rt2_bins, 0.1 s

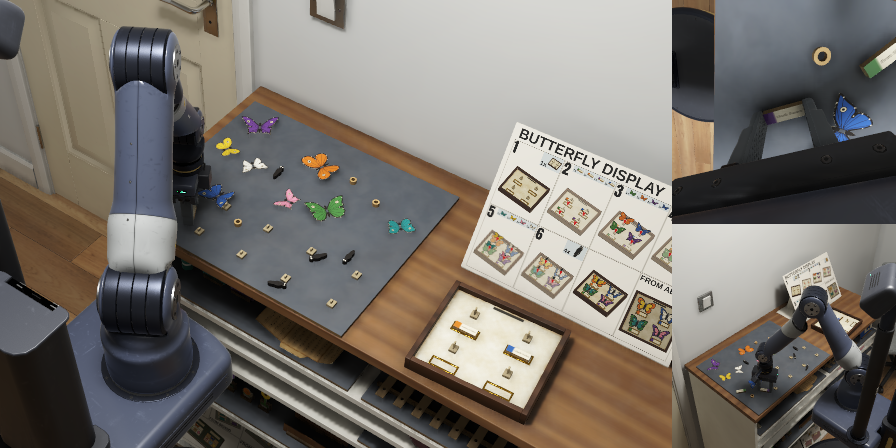R 403 200 25, 0 1 -100, 87 50 1, 43. Base. Camera -619 -777 1443, 59 37 -72, 55 -83 3

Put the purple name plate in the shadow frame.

0 128 128 130 128 128 128 168 128 128 128
